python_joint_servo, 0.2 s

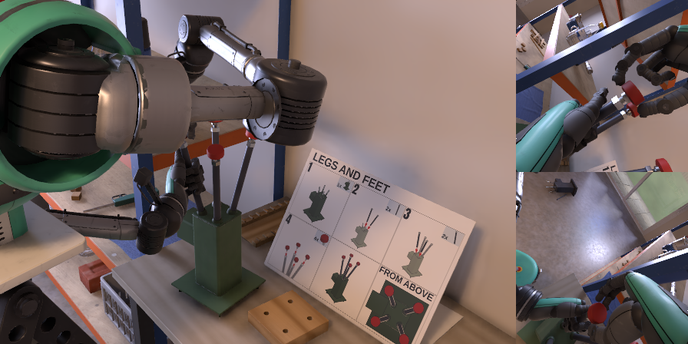R joints 76 18 -83 89 86 -68 -37, 422 82 394, 15 -16 -97, -21 96 -19, 35, tips 15 21 125, 24 71 126, 6 71 125, -10 40 65, -21 39 59. L joints -1 -1 -39 78 75 64 29, 481 47 319, 94 -26 22, -28 -95 10, 0, tips 64 -98 78, 23 -44 57, 5 -45 54, -13 -44 54, -28 -42 62. Torso joints 438. Base. Camera -284 -741 897, 66 58 -48, 66 -75 1
right.servo_j([1.331, 0.311, -1.446, 1.556, 1.509, -1.182, -0.642])
right.gripper.move(0.035)
right.move_thumb(0.015, 0.021, 0.125)
right.move_index(0.024, 0.071, 0.126)
right.move_middle(0.006, 0.071, 0.125)
right.move_ring(-0.010, 0.040, 0.065)
right.move_little(-0.021, 0.039, 0.059)
left.servo_j([-0.017, -0.023, -0.683, 1.359, 1.304, 1.110, 0.512])
left.gripper.move(0.000)
left.move_thumb(0.064, -0.098, 0.078)
left.move_index(0.023, -0.044, 0.057)
left.move_middle(0.005, -0.045, 0.054)
left.move_ring(-0.013, -0.044, 0.054)
left.move_little(-0.028, -0.042, 0.062)
torso.move(0.438)
base.move(0.000, 0.000, 0.000)

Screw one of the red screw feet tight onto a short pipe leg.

right.servo_j([1.365, 0.134, -1.449, 1.245, 1.756, -1.451, -1.251])
right.move_thumb(0.014, 0.022, 0.125)
right.move_ring(-0.010, 0.040, 0.066)
left.servo_j([-0.030, -0.032, -0.679, 1.372, 1.317, 1.103, 0.477])
left.move_thumb(0.064, -0.096, 0.080)
left.move_index(0.023, -0.045, 0.056)
left.move_middle(0.005, -0.046, 0.053)
left.move_ring(-0.013, -0.045, 0.051)
left.move_little(-0.028, -0.042, 0.061)
torso.move(0.439)
